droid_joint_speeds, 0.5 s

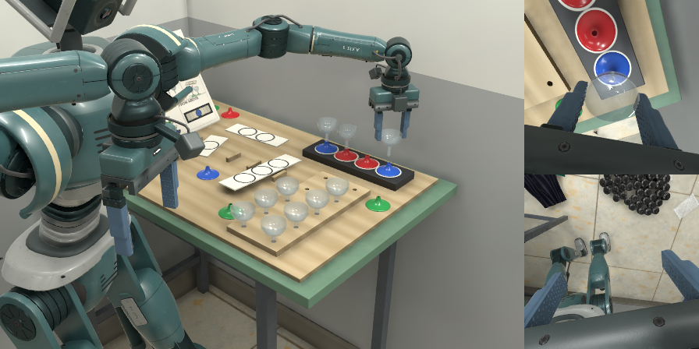R joints -10 126 36 122 -49 88 -134, 319 -267 357, 0 0 -100, 0 -100 0, 110. L joints 93 64 -102 51 -83 83 -70, 492 584 140, 0 0 -100, 84 54 0, 55. Torso joints 444. Base. Camera 719 -872 807, -32 82 -48, 93 36 -1

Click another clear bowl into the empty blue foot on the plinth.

[0.00, 0.00, 0.00, 0.00, 0.00, 0.00, 0.00, 0.00, -0.05, -0.03, 0.00, -0.05, 0.02, -0.04, -0.02, 0.60, 0.000, 0.000, 0.000, 0.000]
